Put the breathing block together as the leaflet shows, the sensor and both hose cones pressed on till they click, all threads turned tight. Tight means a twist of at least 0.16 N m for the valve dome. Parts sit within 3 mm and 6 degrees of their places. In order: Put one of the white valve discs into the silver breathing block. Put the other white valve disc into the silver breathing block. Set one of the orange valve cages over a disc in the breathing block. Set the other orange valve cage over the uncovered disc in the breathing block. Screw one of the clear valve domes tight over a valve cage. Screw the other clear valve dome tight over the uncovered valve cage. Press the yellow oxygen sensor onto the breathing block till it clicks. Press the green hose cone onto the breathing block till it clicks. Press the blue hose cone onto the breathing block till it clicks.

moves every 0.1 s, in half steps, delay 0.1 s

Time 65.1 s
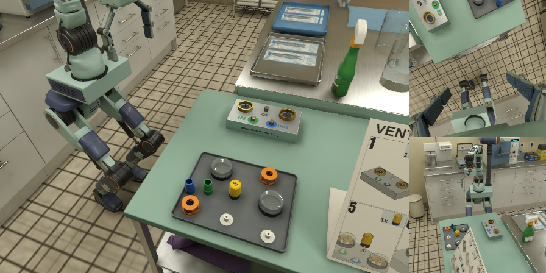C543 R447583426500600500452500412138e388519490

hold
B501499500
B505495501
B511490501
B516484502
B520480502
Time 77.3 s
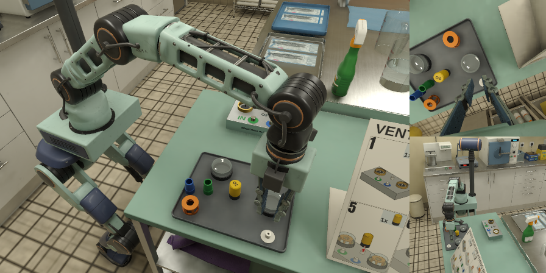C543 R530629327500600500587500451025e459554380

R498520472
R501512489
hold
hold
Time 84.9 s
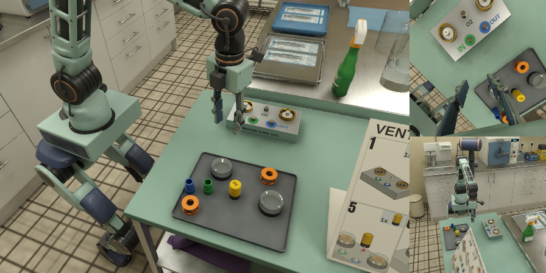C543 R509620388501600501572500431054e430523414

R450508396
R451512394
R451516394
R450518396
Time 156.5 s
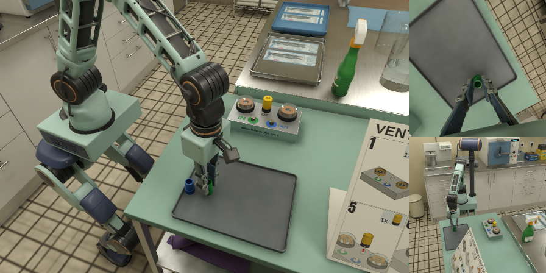C543 R496636353500600500438500422021e440528407

hold
hold
hold
R501488503
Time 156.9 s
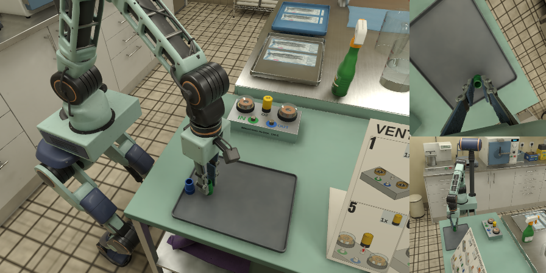C543 R496636353500600500438500422020e440528407

R505472507
R515460523500498500500
R526456544
R539456570500498500500
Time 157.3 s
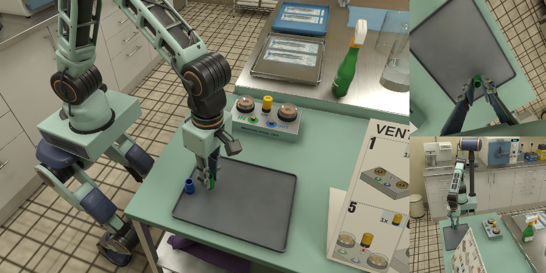C543 R498631355500600500438500422020e438527409

R551460587500496500500
R556470596500496500500
R557478597502496501500
R557482597503496499500
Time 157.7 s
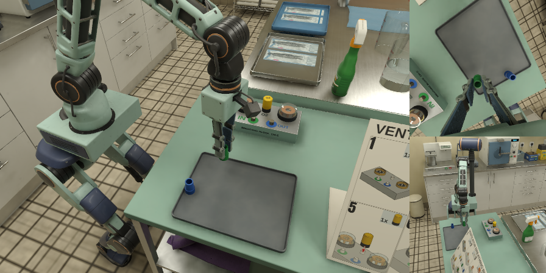C543 R508623372500600499440499420020e437525415

R558486599503496499500
R558492599501496498500
R557498597500496500500
R550502584500496500500
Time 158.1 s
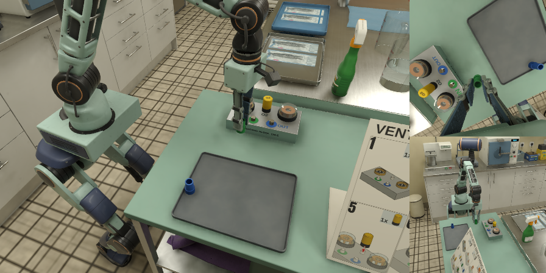C543 R521619394500600500442500418020e441527420

R540504568
R526504546501498498500
R516506528
R507504512
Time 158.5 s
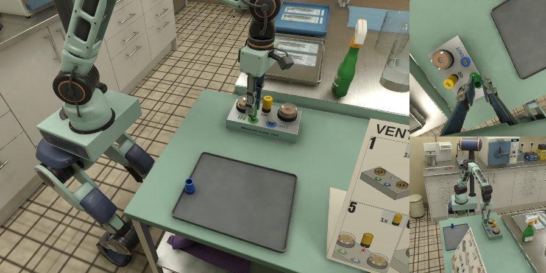C543 R530620409499600499444499417020e447530424

hold
hold
hold
R500502500
R500506500
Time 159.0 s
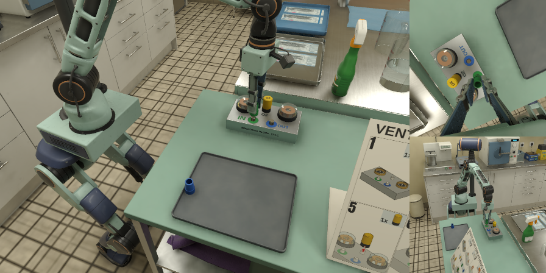C543 R531621410500600500444500417020e447530425

R498508499
R498510499
R500512500
R500512500
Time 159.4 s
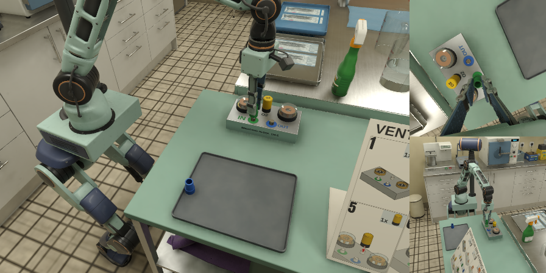C543 R531622410500600500444500417020e447530425

R500512500
R500510500
R500512500
R500516500502500501500
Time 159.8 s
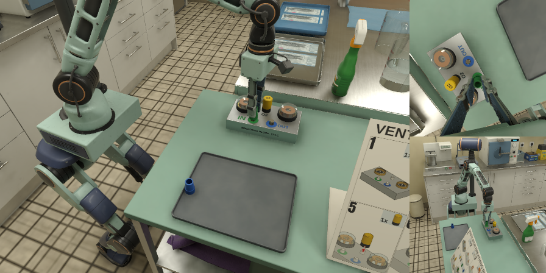C543 R531624410500600500444500417020e448530425

R500518500
R500522500
R500526500
R500526500
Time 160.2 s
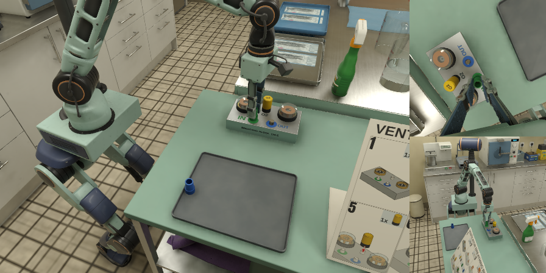C543 R531625410501600500444501417020e448531424

R500530500
R500534500
R500540500
R500542500
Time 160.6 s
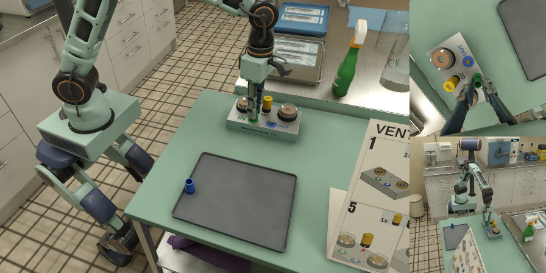C543 R531626410501600500444501417020e448531424

R500542500
hold
hold
R500522500
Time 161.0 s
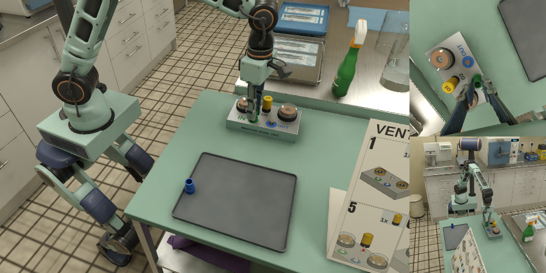C543 R531627410501600500444501417021e449531424

R500510500
R500502500
R500496500
hold
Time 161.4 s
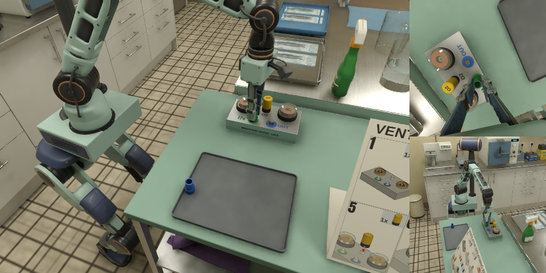C543 R531627410501600501444501417021e448531424

hold
R500498500500500500513
hold
hold
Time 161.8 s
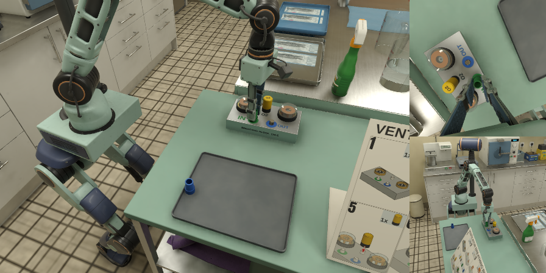C543 R531627410501600501444501417024e448531424

R498502499
hold
R500502500
hold
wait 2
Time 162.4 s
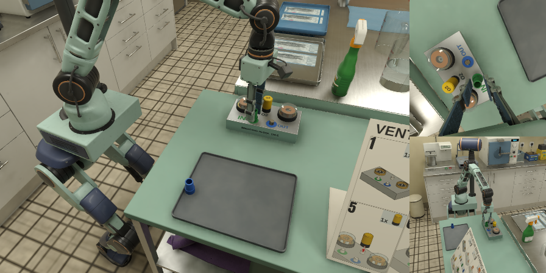C543 R531627410500600501444501417034e449531424

R500486500
R498468499499500502500
R496444494
R489428486500498500503
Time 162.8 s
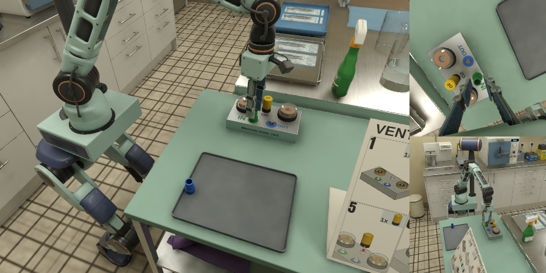C543 R531622410500600500444500417034e448530424

R468424460500496500500
R448428433500496500500
R433456414500496500500
R426482406
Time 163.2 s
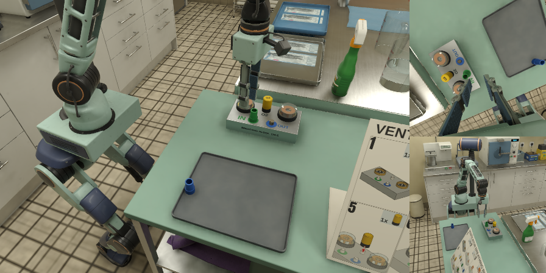C543 R522607399500600500446500416037e440526422

R424504405499496502500
R425520403
R426534406499496502500
R427544407
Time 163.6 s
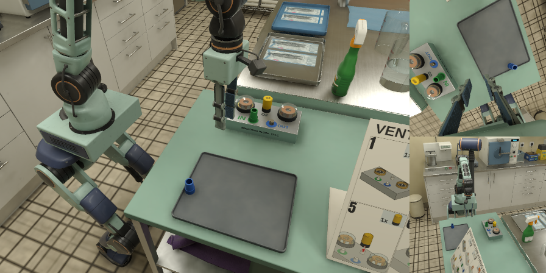C543 R506609379500600500449500414037e429522417

R431552413499496502500
R434558417
R444554428500498500500e507504486
R456546445498498499500
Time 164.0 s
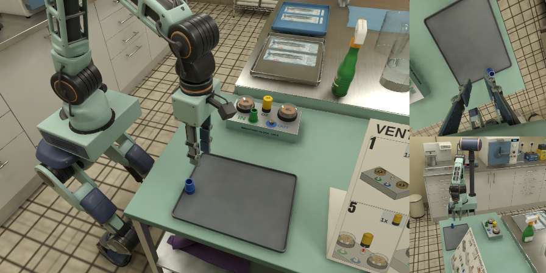C543 R490620360500600501451501413037e427522413

R471534464497498501500
R483524476
R494512490
hold
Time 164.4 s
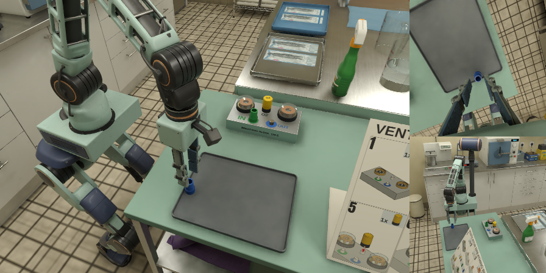C543 R485627353500600500452500412037e428523411

hold
hold
R500514500
R500528500
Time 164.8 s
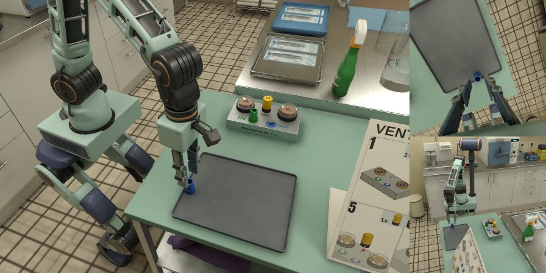C543 R485627353500600500452500412037e428523411

R500534500
R499530502
R499526502
R500520500
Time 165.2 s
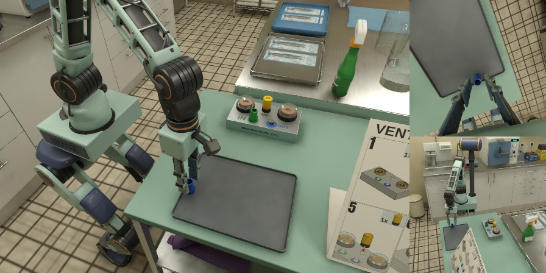C543 R485634353500600500452500413037e431524410

R500512500
R500504500
hold
R500500500500500500463
hold
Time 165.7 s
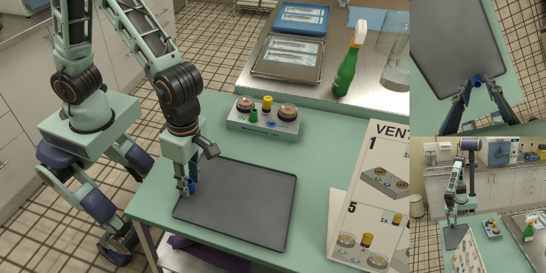C543 R485636353500600500452500412037e432524409

hold
hold
hold
hold
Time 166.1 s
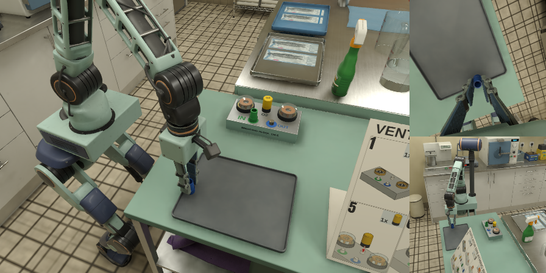C543 R485636353500600500452500412021e432524409

hold
hold
R502488501500498500500
R506474505
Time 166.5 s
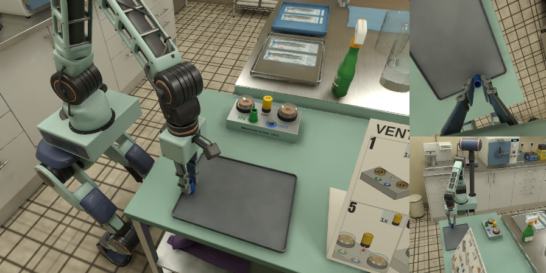C543 R485636353500600500452500412021e432524409

R522462519500496500500
R541458535500492500500
R561460554500488500500
R574464567500486500500
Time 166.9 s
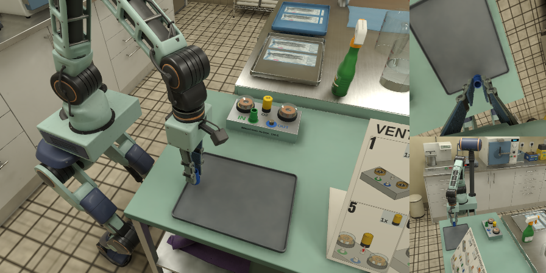C543 R489629357500600500455500411021e430523411

R582472573502486501500
R584478574502486501500
R584482574501486498500
R584484579501486498500
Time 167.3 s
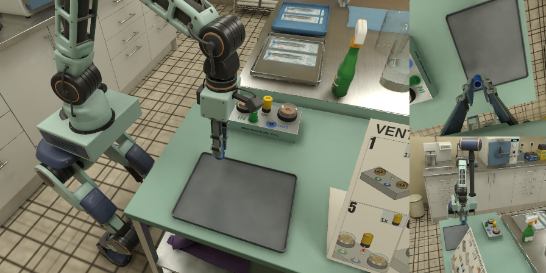C543 R506622372499600500464500407021e436525414

R583490576501486498500
R585494577501486498500
R583496576501486498500
R582498573501488498500
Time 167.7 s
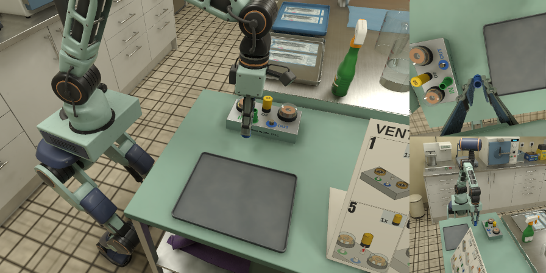C543 R525620389499600500475500403021e445529417

R573504564501488498500
R556506549500490500500
R539504534501494498500
R523504522501496498500
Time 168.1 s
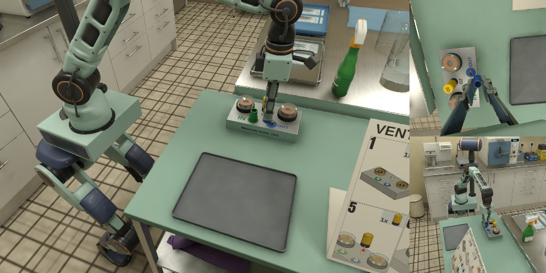C543 R541620402499600500483500401021e457537420

R511504510
hold
R500500500
hold
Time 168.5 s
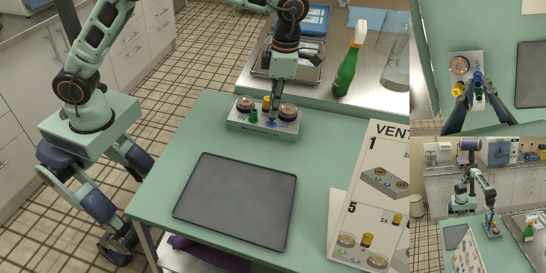C543 R544621405500600500485500401021e459538421

hold
R501504498
R501508498
R501510498
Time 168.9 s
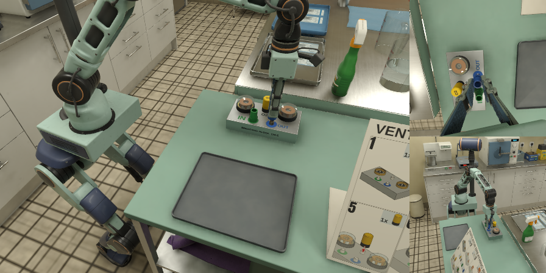C543 R544621405500600500485500401021e459538421

R500510500
R498512499
R498512499
R500512500
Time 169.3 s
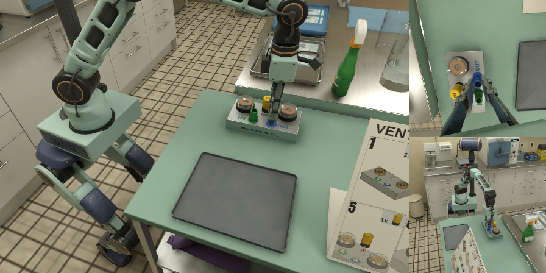C543 R544623405500600500485500401021e459539421

R502512501
R500514500
R500518500
R500522500
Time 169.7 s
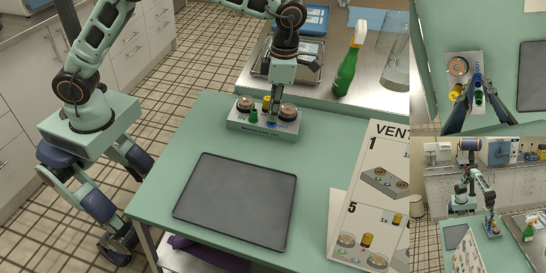C543 R544624405500600500485500401021e459539421

R500524500
R500524500
R500530500
R500534500
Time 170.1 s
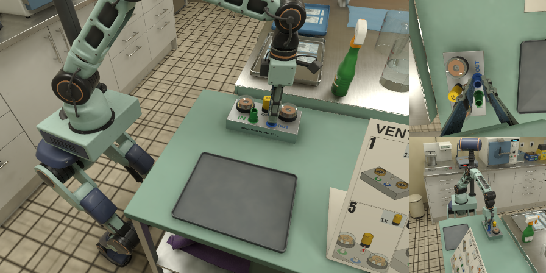C543 R544625405501600500485500401021e460539421

R500538500e507506508
R500542500
R500546500
hold
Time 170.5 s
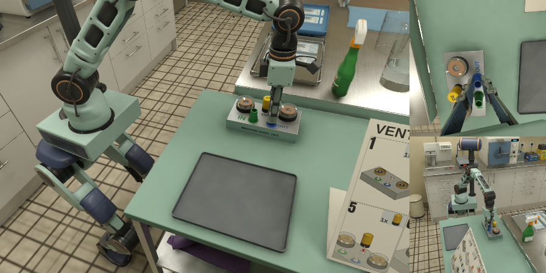C543 R544626405502600500485500401021e460539422

hold
R498524499
R498512499
R498504499
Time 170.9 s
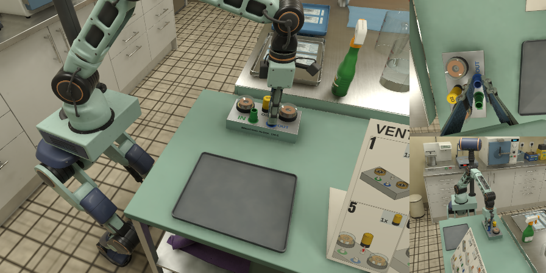C543 R544627405501600500485500401021e460539422

R498496499
hold
hold
R498498499499500502513
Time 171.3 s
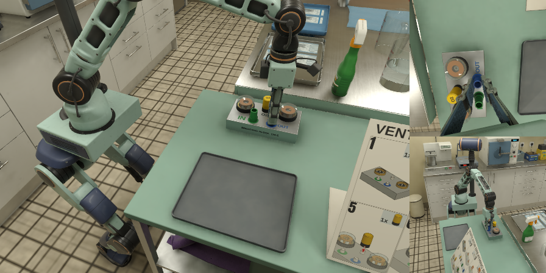C543 R544627405500600500485500401021e460539422

hold
R500500500
hold
hold
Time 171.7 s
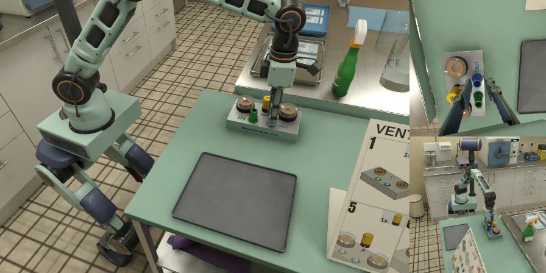C543 R544627405500600500485500401034e460539422

hold
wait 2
R500488500
R497474501
R496454500
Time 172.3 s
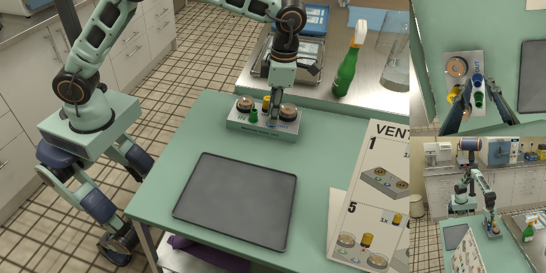C543 R544626405500600500485500401034e460539422

R493438501500500500540
R488418501500500500540
R483408503500500500540
R479418503500500500540
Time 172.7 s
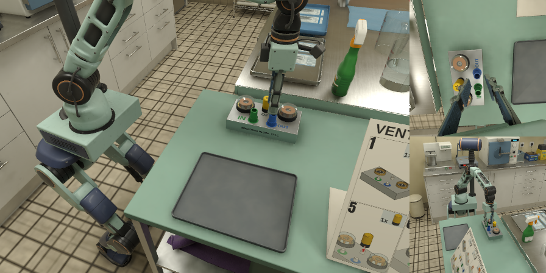C543 R542613405500600500485500401046e457536422

R479440503500500500531
R479468503
R483492503
R490504502
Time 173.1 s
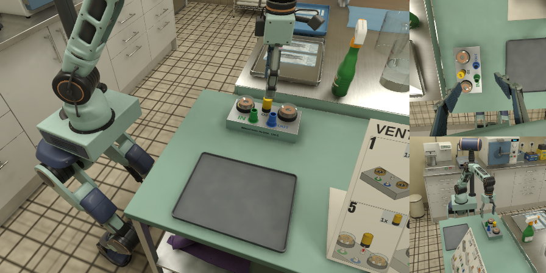C543 R538599406501600500485500401090e451532422

hold
hold
hold
hold
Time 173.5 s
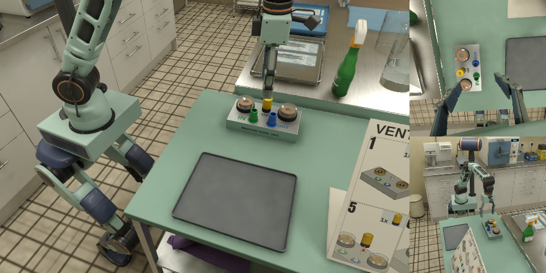C543 R536599406500600500485500401090e450532422

hold
hold
hold
hold
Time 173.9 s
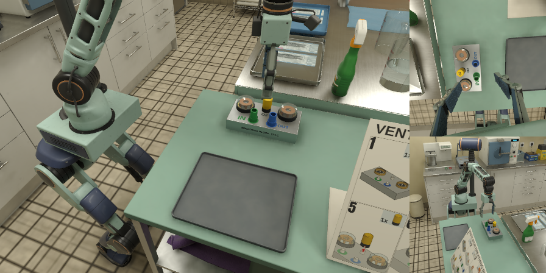C543 R536599406500600500485500401090e450532422

hold
hold
hold
hold
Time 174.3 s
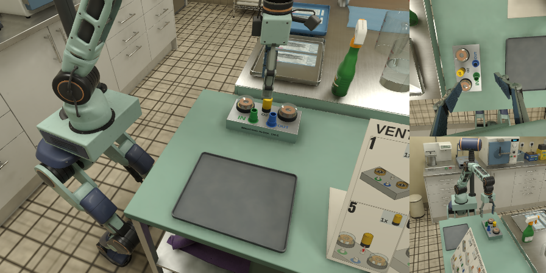C543 R536599406500600500485500401090e450532422

done
